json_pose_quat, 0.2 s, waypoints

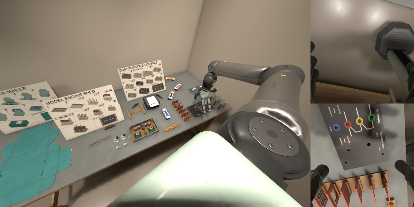R 371 -652 117, -1 -2 -100, -95 32 1, 97, tips 0 -59 145, 23 103 129, 0 55 147, -23 103 129. L 317 482 385, 0 0 -100, 0 -100 0, 126, tips 0 76 145, 23 -74 147, 0 -74 147, -23 -74 147. Base. Head -34 49. Camera 116 -45 743, 54 -37 -75, -57 -82 0
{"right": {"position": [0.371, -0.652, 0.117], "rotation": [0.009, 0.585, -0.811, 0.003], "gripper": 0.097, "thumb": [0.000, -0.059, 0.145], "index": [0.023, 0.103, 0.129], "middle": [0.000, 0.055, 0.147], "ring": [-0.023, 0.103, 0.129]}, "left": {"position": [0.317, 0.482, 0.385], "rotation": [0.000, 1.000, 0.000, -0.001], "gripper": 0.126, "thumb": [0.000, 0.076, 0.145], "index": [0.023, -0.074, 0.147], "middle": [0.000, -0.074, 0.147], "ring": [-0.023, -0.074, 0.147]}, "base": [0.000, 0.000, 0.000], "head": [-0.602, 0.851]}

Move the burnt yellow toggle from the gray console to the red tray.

{"right": {"position": [0.381, -0.607, 0.117], "rotation": [0.011, 0.527, -0.850, 0.000], "gripper": 0.083, "thumb": [0.000, -0.054, 0.145], "index": [0.023, 0.102, 0.129], "middle": [0.000, 0.044, 0.147]}, "left": {"position": [0.317, 0.482, 0.384], "rotation": [0.001, 1.000, 0.000, -0.001]}}
